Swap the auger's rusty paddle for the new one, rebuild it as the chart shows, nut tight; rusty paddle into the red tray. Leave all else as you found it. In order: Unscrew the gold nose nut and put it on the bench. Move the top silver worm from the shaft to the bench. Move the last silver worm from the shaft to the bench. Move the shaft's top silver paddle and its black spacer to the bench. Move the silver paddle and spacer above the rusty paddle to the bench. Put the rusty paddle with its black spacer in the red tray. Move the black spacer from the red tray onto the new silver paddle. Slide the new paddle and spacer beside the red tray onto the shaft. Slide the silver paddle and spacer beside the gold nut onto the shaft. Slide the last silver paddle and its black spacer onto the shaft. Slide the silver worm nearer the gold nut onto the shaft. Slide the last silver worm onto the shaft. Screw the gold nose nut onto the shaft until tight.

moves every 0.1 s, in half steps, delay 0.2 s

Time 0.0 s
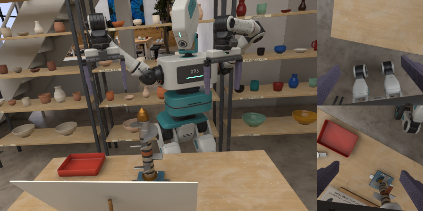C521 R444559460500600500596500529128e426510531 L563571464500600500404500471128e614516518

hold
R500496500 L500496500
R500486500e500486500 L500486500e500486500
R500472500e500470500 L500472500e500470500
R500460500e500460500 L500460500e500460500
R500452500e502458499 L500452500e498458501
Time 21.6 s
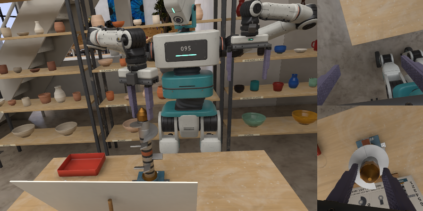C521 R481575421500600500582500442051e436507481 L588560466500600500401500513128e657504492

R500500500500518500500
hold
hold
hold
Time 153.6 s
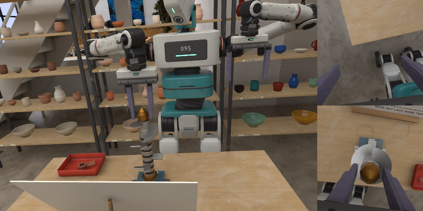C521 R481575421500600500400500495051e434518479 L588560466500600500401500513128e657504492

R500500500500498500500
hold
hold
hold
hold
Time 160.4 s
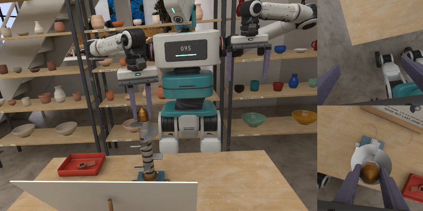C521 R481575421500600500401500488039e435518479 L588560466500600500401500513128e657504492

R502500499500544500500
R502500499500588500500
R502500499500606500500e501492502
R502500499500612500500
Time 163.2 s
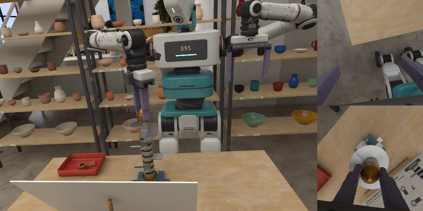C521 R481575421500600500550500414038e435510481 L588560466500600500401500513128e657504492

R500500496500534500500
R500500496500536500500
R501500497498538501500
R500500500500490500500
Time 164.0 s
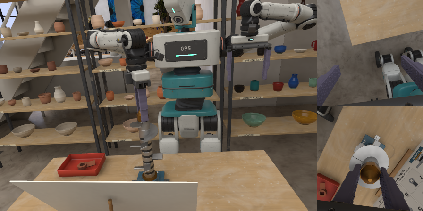C521 R481575421500600500531500405039e435509481 L588560466500600500401500513128e657504492

R499500498501502502527
hold
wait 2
R500500500502500499500
hold
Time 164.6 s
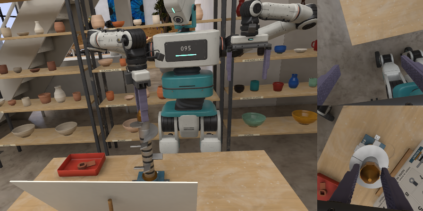C521 R481575421500600500531500405066e436509480 L588560466500600500401500513128e657504492

R501496502500500500500
R501484502
R500470500
R498460501
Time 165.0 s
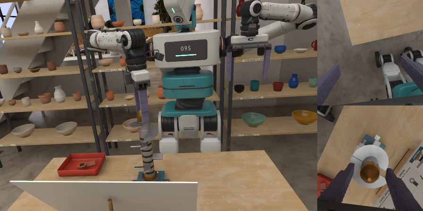C521 R481575421500600501531501405066e436509480 L588560466500600500401500513128e657504492

R492456502
R476460503
R460466510e480482521
R445472526e462484534
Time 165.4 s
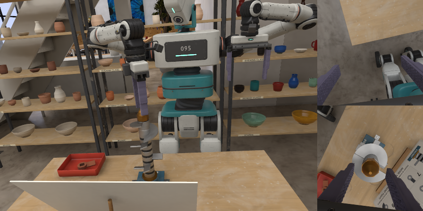C521 R480567421500600501531501405066e436506481 L588560466500600500401500513128e657504492

R437474538e449490543
R435476544
R441480542
R452486533
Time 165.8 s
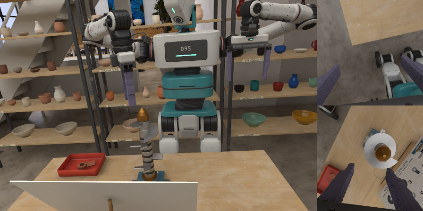C521 R467560427500600500531500405066e425503491 L588560466500600500401500513128e657504492

R467490522
R486496511
hold
hold
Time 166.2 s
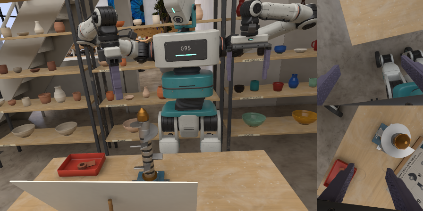C521 R458557434500600500531500405066e420504497 L588560466500600500401500513128e657504492

R500500500
hold
hold
hold
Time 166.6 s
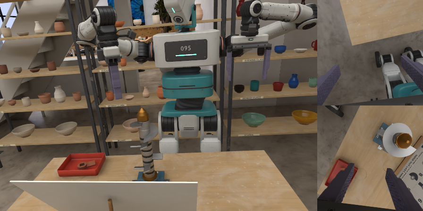C521 R458557434500600501531501405066e420504496 L588560466500600500401500513128e657504492

hold
hold
hold
hold
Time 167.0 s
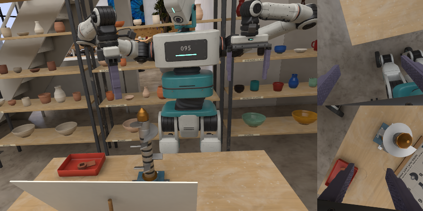C521 R458557434500600501531501405066e420504496 L588560466500600500401500513128e657504492

hold
hold
hold
hold
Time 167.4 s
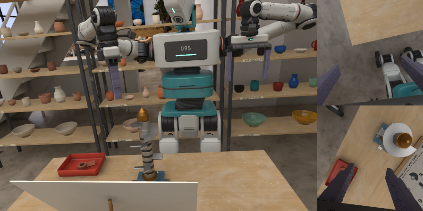C521 R458557434500600501531501405066e420504496 L588560466500600500401500513128e657504492

done
